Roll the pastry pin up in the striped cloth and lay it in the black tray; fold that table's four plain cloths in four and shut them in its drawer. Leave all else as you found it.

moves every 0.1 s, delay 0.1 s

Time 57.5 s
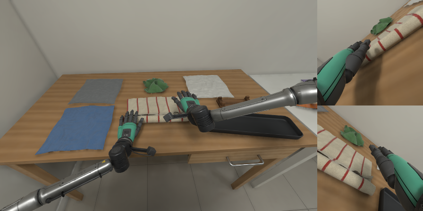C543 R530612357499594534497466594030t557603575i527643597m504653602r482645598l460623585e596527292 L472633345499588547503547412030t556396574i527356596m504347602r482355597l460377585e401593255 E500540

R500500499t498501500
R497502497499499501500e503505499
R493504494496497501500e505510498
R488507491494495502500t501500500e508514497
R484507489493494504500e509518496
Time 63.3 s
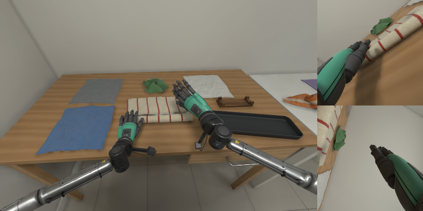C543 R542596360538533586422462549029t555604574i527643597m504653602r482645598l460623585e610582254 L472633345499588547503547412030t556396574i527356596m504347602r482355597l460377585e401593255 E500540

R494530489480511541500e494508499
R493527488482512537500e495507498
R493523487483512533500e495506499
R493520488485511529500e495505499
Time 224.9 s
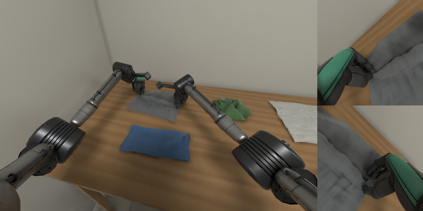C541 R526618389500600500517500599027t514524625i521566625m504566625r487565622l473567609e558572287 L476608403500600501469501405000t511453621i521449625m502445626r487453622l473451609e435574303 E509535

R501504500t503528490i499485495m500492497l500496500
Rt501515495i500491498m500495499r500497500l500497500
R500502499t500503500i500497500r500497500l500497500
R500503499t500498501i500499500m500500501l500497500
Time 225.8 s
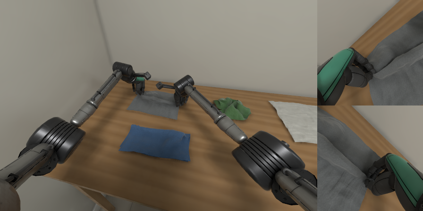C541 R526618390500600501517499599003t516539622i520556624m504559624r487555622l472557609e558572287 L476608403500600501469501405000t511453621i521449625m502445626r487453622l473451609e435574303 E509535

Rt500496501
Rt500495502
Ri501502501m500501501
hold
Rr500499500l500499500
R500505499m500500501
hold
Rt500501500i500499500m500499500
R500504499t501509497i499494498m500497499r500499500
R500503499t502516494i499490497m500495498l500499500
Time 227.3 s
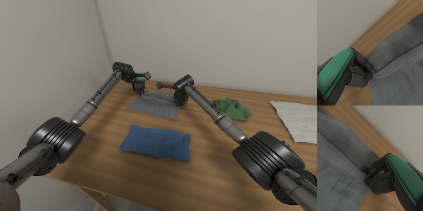C541 R526618389500600500517499599000t516542622i521555625m504554624r487552622l472554609e558572287 L476608403500600501469501405000t511453621i521449625m502445626r487453622l473451609e435574303 E509535

R499502500
Rt502517493i499489496m500496499
hold
Rl500499500
Ri499488495m501495498r500499500
hold
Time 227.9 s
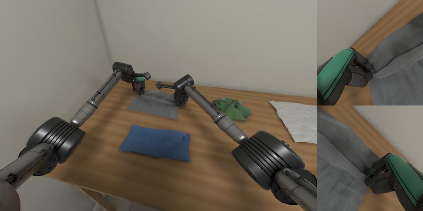C541 R526618389500600500517500599000t516542623i522554625m504553624r487550622l472552609e558572287 L476608403500600501469501405000t511453621i521449625m502445626r487453622l473451609e435574303 E509535

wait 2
R499500500
R499499500t501518493 L500499500
R499496500 L500498500
R500493499 L500497500
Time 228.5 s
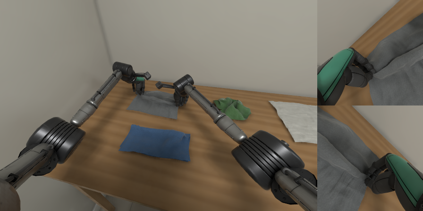C541 R526618389500600500517500599000t516542623i522555625m505553624r487549622l472552609e557572287 L476608403500600501469501405000t511453621i521449625m502445626r487453622l473451609e435574303 E509535

R500490499l500499500 L500496500
R500488500i498487495r500499500 L500495499
R500487500 L500494499
R500487500 L500495500
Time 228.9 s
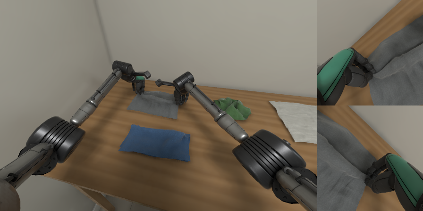C541 R526614389500600500517500599000t516542623i522555625m505553625r487549622l472551609e558571287 L476606403500600501469501405000t511453621i521449625m502445626r487453622l473451609e435573303 E509535

R500486500t502518492 L500495500
R500486500 L500495500
R500487500 L500494500
R500488499 L500495500
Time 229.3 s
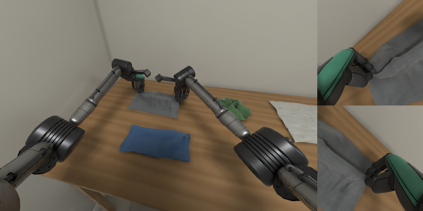C541 R526608389500600500517500599000t516542623i522555625m505553625r487549622l472551609e559569288 L476604403500600501469501405000t511453621i521449625m502445626r487453622l473451609e435572304 E509535

R501490499 L500496499
R501492500 L500497499
R500494500 L500498500
R500495500 L500498500
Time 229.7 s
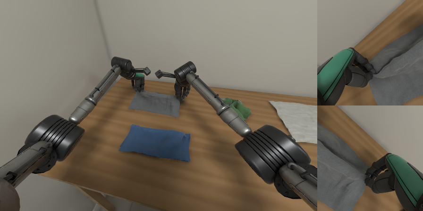C541 R526604389500600500517500599000t516542623i522555625m505553625r487549622l472551609e559568289 L476603403500600501469501405000t511453621i521449625m502445626r487453622l473451609e435572304 E509535

R500497500
hold
hold
hold
R500496500 L500497500
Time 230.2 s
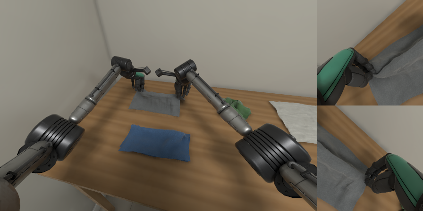C541 R526603389500600500517500599000t516542623i522555625m505553625r487549622l472551609e559568289 L476602403500600501469501405000t511453621i521449625m502445626r487453622l473451609e435572304 E509535

R500493500 L500493500
R500488500 L500489500
R500485499 L500486499
R501481499 L501482499
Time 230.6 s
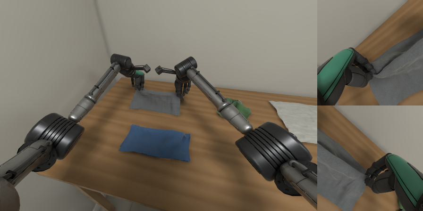C541 R526599389500600500517500599000t516542623i522555625m505553625r487549622l472551609e559566289 L476599403500600501469501405000t511453621i521449625m502445626r487453622l473451609e435571305 E509535

R503479500 L503479499
R506478501 L506478498
R509480500 L508479497
R510483500 L508482497
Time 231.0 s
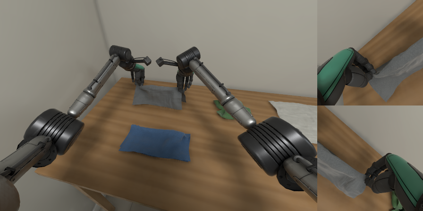C541 R528591389500600500517500599000t516542623i522555625m505553625r487549622l472551609e561563290 L478590402501600501469501405000t511453621i521449625m502445626r487453622l473451609e436568306 E509535

R508485500 L507486498
R506488501 L506489499
R504492500 L504492499
R503496500 L502496499
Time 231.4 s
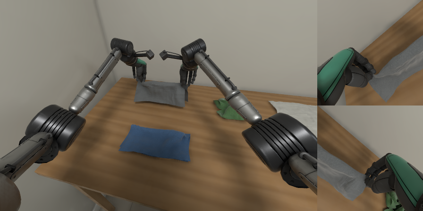C541 R531586389500600500517500599000t516542623i522555625m505553625r487549622l472551609e562561291 L480585402500600501470501405000t511453621i521449625m502445626r487453622l473451609e437566307 E509535

L501498499
hold
hold
hold
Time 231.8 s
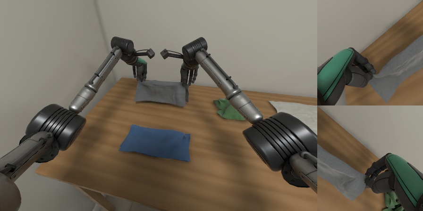C541 R531585390500600500517500599000t516542623i522555625m505553625r487549622l472551609e562561291 L480585402501600501469501405000t511453621i521449625m502445626r487453622l473451609e437566307 E509535

hold
hold
hold
hold
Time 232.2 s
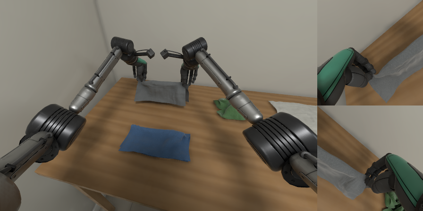C541 R531585390500600500517500599000t516542623i522555625m505553625r487549622l472551609e562561291 L480585402501600501469501405000t511453621i521449625m502445626r487453622l473451609e437566307 E509535

hold
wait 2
R501499500501500500500 L501500500501500500500
R502499500502500500500 L502500500502500500500
R503500500503500500500 L503500500503500499500
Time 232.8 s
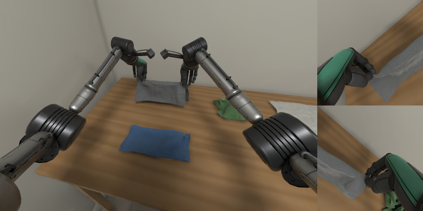C541 R532585390500600501517499599000t516542623i522555625m505553625r487549622l472551609e563562291 L481585402501600502469502405000t511453621i521449625m502445626r487453622l473451609e437566307 E509535

R504501500504500499500 L504500500503500499500
R505501500505500499500 L505500500504500499500
R506500500506500499500 L506500500506500498500
R508500501507500499500 L506500501507500498500
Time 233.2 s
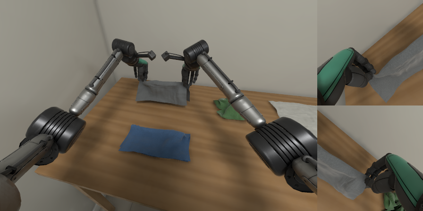C541 R534585390501600507517493598000t516542623i522555625m505553625r487549622l472551609e566565289 L483585402502600507469507405000t511453621i521449625m502445626r487453622l473451609e436569306 E509535

R508500501507499499500e514508494 L507501501507500498500
R509500501507499499500 L508500501507500498500
R508501500507500499500 L508501501507499498500
R508501500508500499500 L508500501507500497500
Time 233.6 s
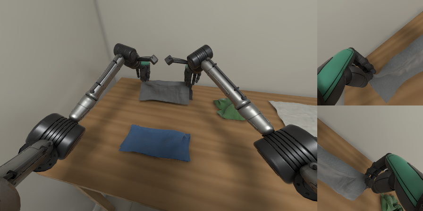C541 R537586391503598517516482597000t516542623i522555625m505553625r487549622l472551609e571569286 L486585403505598517470518406000t511454621i521449625m502445626r487453622l473451609e435573304 E509535

R508501501508500499500 L507501500507500497500
R508500501508500499500m500495498 L507501500508500498500
R507501500507500499500 L507502500507500498500
R506503497507500499500 L506503498506500498500
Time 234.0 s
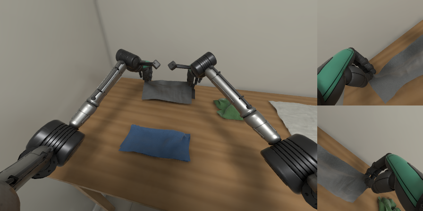C541 R540586392505596528516471594000t516542623i522555625m505553625r487549622l472551609e575573283 L489586404508596528471529409000t511454621i521449625m502445626r487453622l473451609e434577301 E509535

R505505493506500499500 L504504494506500498500
R502507489505499499500 L502507489505500498500
R500509485504499499500 L500509485504500499500
R499511483503500499500 L499511483503500499500e487512487
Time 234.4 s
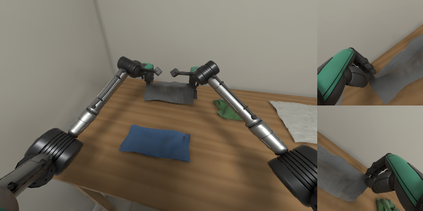C541 R542588389506593536515463592000t516542623i522555625m505553625r487549622l472551609e579578278 L490588401511593535472536411000t511454621i521449625m502445626r487453622l473451609e431582297 E509535

R499511483503500500500 L499511483503500499500
R499511483502500500500 L499511483502500499500
R498511483502500500500 L498511483501500499500
R497510483 L497510483501500500500
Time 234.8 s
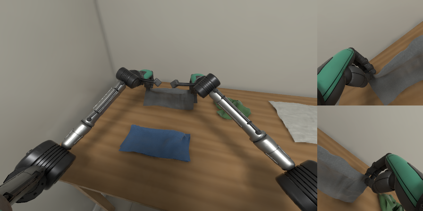C541 R541593382506591540514460590000t516542623i522555625m505553625r487549622l472551609e583584272 L490593394512592538472540413000t511454621i521449625m502445626r487453622l473451609e426587291 E509535

R496510484 L496510483
R496509485 L497510484
R497509486e506504492 L497509486
R497507488 L497507488
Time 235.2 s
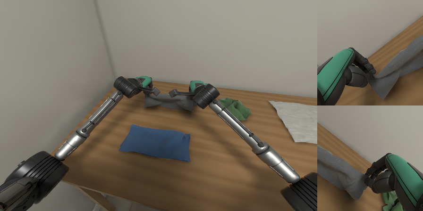C541 R540597375506591541514459590000t516542623i522555625m505553625r487549622l472551609e585587268 L488597387512591539473541413000t511454621i521449625m502445626r487453622l473451609e423591286 E509535

R498506490 L498505490
R499505492 L498504492
R499503495 L498503495
R499501497 L499502497
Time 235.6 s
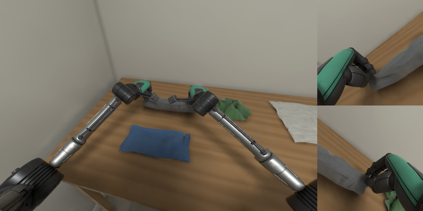C541 R539600371506591541514459590000t516542623i522555625m505553625r487549622l472551609e586588265 L487599383512591539472541413000t511454621i521449625m502445626r487453622l473451609e420592283 E509535

hold
hold
hold
R500501499 L500501499
R499502497 L500502497
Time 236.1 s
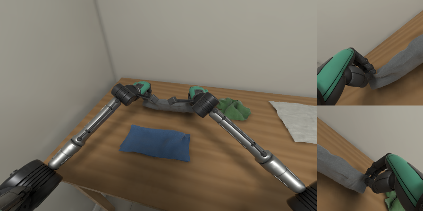C541 R539600371506591541514459590000t516542623i522555625m505553625r487549622l472551609e586589265 L487600383512591539472541413000t511454621i521449625m502445626r487453622l473451609e420592283 E509535

R499504495 L499503495
R498505493 L498505493
R498506491 L498507491
R498508490 L498508490
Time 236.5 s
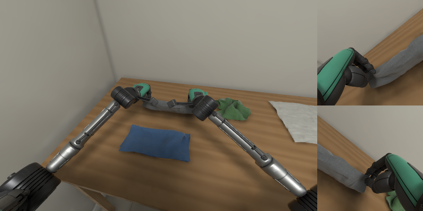C541 R538602368506591541514459590000t516542623i522555625m505553625r487549622l472551609e586590263 L487602380512591539472541413000t511454621i521449625m502445626r487453622l473451609e419594280 E509535

R498510489 L497509489
R497510488 L497509488
R497510488 L497510487499500499500
R497510488499500500500 L497510487
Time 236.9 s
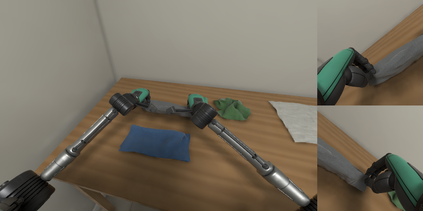C541 R537607363506591541514459590000t516542623i522555625m505553625r487549622l472551609e587592259 L485606375512591539473541413000t511454621i521449625m502445626r487453622l473451609e416595276 E509535

R497510487 L497510488
R497510488 L497510488
R497509489 L497509488
R498509489 L498508489
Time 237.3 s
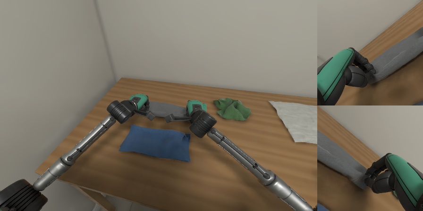C541 R536611358506592540515460590000t516542623i522555625m505553625r487549622l472551609e588594256 L484610370513591539473541413000t511454621i521449625m502445626r487453622l473451609e414597271 E509535

R498507490 L499507491
R498506492 L498506493
R498504495 L498504495
R499504496 L499503496
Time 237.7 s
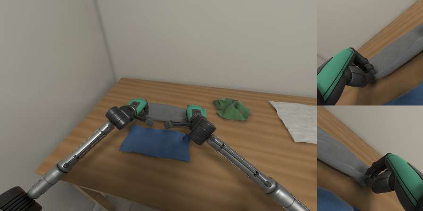C541 R535614355506591540515460590000t516542623i522555625m505553625r487549622l472551609e588596253 L483613367513591539473541413000t511454621i521449625m502445626r487453622l473451609e412598268 E509535

Re502498500
L500501499
hold
hold
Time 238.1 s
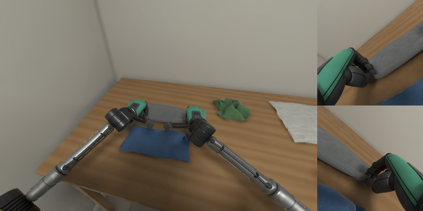C541 R535614354506591540515460590000t516542623i522555625m505553625r487549622l472551609e589595253 L483614367513591538473540413000t511454621i521449625m502445626r487453622l473451609e412598267 E509535

hold
R499500499 L500500498t508474486
R499501497t501511495i498492497m500499499r500504500l500504500 L499501497t507484492i499510495m502507496r500495500l499496501
R499502496t500497499i499502499m499506500r500508500l500508500 L499501496t505502500i500497499m502498498r500488501l498487501
R499501496t499488501i499509500m499511500r500512500l500515500 L499501496t504516503i500487501m502491499r500485501l499485501
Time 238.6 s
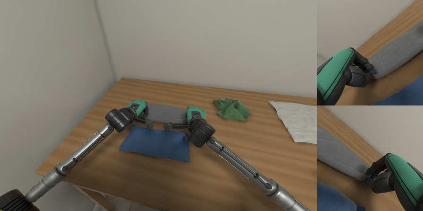C541 R535615354506592540515460590000t515542623i521555625m504554625r487551622l472553609e589596253 L483614366513591538473540413000t511454621i521449625m503444626r487451621l472449610e412598266 E509535

R499500496t500486502i500510500m500511501r501508499l500511500 L499501496t505519503i500486500m501492499r501491500l501487499
R500500497m500506501r500509500l500508500 L499500497t503517503i500489500r500492499
R500500497t500496500 L499500497t501506501i500496500l501496499
R499500496t500499500 L500500496t500501500
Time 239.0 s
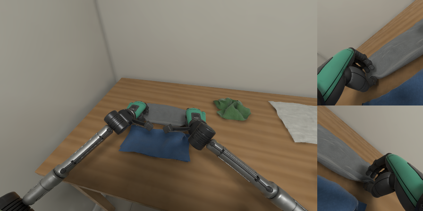C541 R534615352506592540514460590021t515529624i521565625m504565626r488563621l472566609e589596252 L483614365513591538473540413022t515472624i521434625m504435625r488437621l472434609e411598265 E509535

R499500496 L500500496i500501500
R499500497 L499499497
R500500498 L499500498i500501500
L500500499
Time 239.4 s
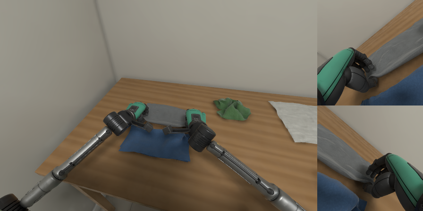C541 R534615351506591540514460590022t515528624i521565625m504565626r487565622l472567609e589596251 L482614363512591539473540413022t515471624i521435625m504435625r487435621l472433609e410598264 E509535

hold
hold
R499499498 L500499497
R499497495 L499498495
R498495493 L498496493m500501500
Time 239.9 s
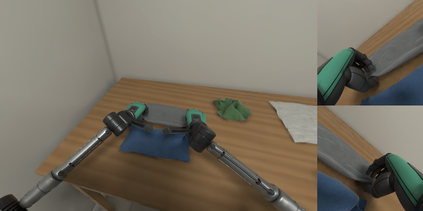C541 R534615350506592540515460590022t515528624i521565625m504565626r487565622l472567609e589596251 L482614362513591538473540413021t515471624i521435625m504435625r487435621l472433609e410598263 E509535

R498493492 L498493493
R498489493 L498489493
R499485494 L498485494
R499481495 L499481495
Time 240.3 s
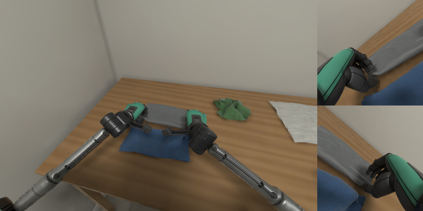C541 R533611347506592540515460590022t515528624i521565625m504565626r487565622l472567609e590596250 L481611360513591539473541413021t515471624i521435625m504436625r487435621l472433609e408597263 E509535

R499480495 L499480496e494494507
R499480495 L499480495
R500480494499500500500e502495506 L498480494
R503482491497500500500e505494505 L495483492497500501500
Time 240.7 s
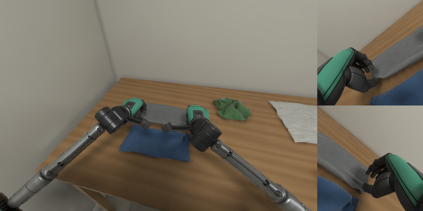C541 R533603345506592540515460590022t515528624i521565625m504565626r487565622l472567609e590595252 L481602357513591539473541413021t515471624i521435625m504436625r487435621l472433609e406595265 E509535

R506485487496501501500 L492485491495499502500
R508487485495501501500 L491487490494498502500
R509487485494500501500 L491487490494498502500
R508487486494500501500 L491488490494499501500
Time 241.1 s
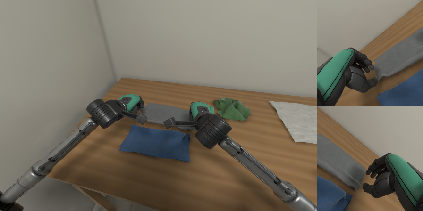C541 R535597339506594534516465592022t515528624i521565625m504565626r487565622l472567609e593593252 L478596353510594533474534410021t515471624i521435625m504436625r487435621l472433609e404593267 E509535

R508487486494500501500 L491488490495499501500
R508487485494501500500 L490488490495498502500
R508487485494501500500 L490487490494498502500
R508488486494500501500 L491488490494499502500
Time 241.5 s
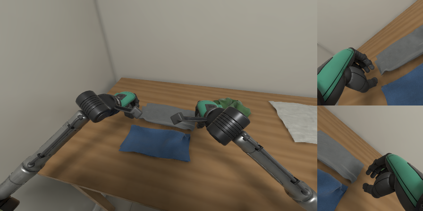C541 R538592333505596526516473595022t515528624i521565625m504565626r487565622l472567609e594592253 L473592349507596526475527407021t515471624i521435625m504436625r487435621l472433609e402590269 E509535

R507489488495500501500 L492489491495499502500
R505491489496500501500 L494491493496499501500
R504493491496500500500 L494493494497499501500
R504494493497500500500 L496495496497499501500
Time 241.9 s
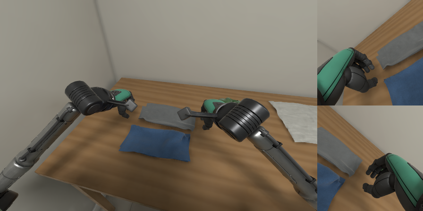C541 R541588328503598520517480597022t515528624i521565625m504565626r487565622l472567609e595591253 L470587345505598519476520405021t515471624i521435625m504436625r487435621l472433609e401588271 E509535

R503495496498500500500 L497496497
hold
hold
R500500499
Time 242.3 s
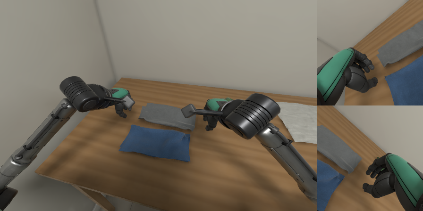C541 R542586326503598517516483597022t515528624i521565625m504565626r487565622l472567609e595591254 L469586344504598517476518404021t515471624i521435625m504436625r487435621l472433609e401588271 E509535

L500499500
hold
B500494499
B499483496
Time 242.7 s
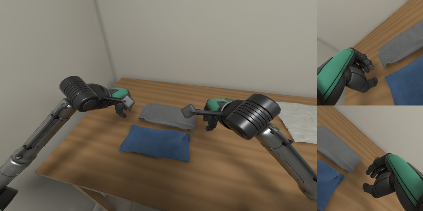C541 R542586326503598517517483597022t515528624i521565625m504565626r487565622l472567609e596591253 L469586344504598517476518404021t515471624i521435625m504436625r487435621l472433609e402588271 E509535

R502500500 B499470493
B498459490
B498451489
B498447488
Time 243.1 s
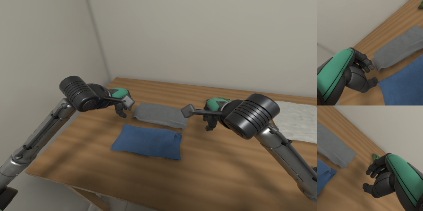C541 R542586326503598517517483597022t515528624i521565625m504565626r487565622l472567609e599591252 L469586344504598517476518404021t515471624i521435625m504436625r487435621l472433609e405588271 E509535

B498446487
B497447487
B498452489
B498459491
